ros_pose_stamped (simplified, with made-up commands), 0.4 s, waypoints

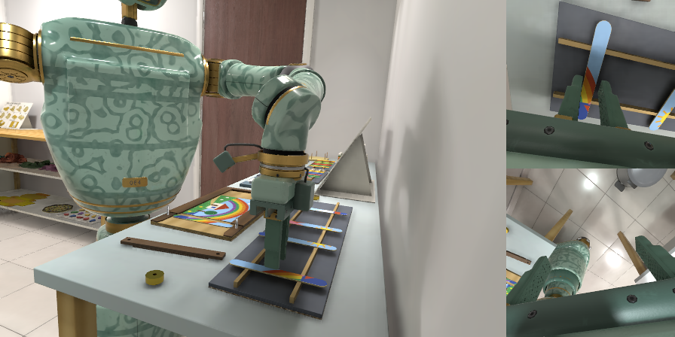R 529 -355 324, 0 0 -100, 0 -100 0, 110. L 605 132 45, -1 0 -100, -63 78 0, 22. Base. Camera 946 -106 240, -86 48 -16, 48 87 5
right_pose: {position: {x: 0.5290, y: -0.3549, z: 0.3241}, orientation: {x: 1.000, y: 0.000, z: -0.001, w: 0.000}}
right_gripper: {position: 0.1100}
left_pose: {position: {x: 0.6055, y: 0.1319, z: 0.0455}, orientation: {x: 0.332, y: -0.943, z: -0.001, w: 0.003}}
left_gripper: {position: 0.0221}
base: {forward: 0.0000, left: 0.0000, turn_left: 0.000}

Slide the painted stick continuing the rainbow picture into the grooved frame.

right_pose: {position: {x: 0.5285, y: -0.3550, z: 0.3243}, orientation: {x: 1.000, y: 0.000, z: 0.000, w: 0.000}}
left_pose: {position: {x: 0.6063, y: 0.1333, z: 0.0279}, orientation: {x: 0.333, y: -0.943, z: -0.002, w: -0.002}}
